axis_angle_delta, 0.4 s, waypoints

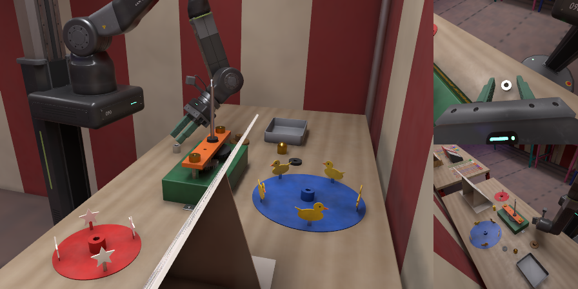R 422 -65 50, -48 -56 -67, -76 65 0, 46. Base. Camera 959 -911 426, -40 83 -38, 90 43 -1

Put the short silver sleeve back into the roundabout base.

position: 0.0 -0.1 -3.2
